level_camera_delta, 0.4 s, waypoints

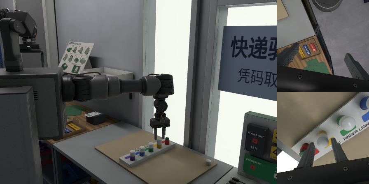R 131 635 1347, 0 100 0, -96 0 -28, 39. L -597 196 1340, 0 100 0, -98 0 -19, 110. Base. Camera 737, 0 25 97, 100 0 0

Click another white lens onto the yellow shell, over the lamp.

R500496501500500499461 L500500500 B500500500
